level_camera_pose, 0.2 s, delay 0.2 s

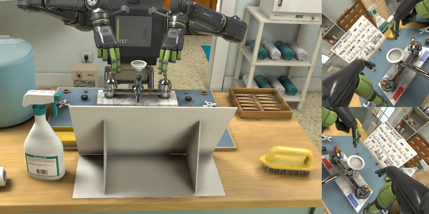R -144 576 1276, 1 100 0, 43 -1 -90, 96, tips 15 -11 123, 24 106 124, 5 104 126, -10 40 66, -21 39 59. L 58 577 1293, 0 100 0, 25 0 97, 96, tips 15 12 123, 23 -106 124, 6 -106 125, -10 -40 66, -21 -39 60. Base. Camera 744, 3 50 86, 100 -7 0
R464644569501600500543499410096t500500500i500500500m500500500r500500500l500500500 L515644573500600500525500597096t500500500i500500500m500500500r500500500l500500500 B500500500

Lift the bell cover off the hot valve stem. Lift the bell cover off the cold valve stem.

R464647569501600499543499410096t500506502i500495501m501499500l501500500 L515647573t500493501i500503501m500504500r500500499
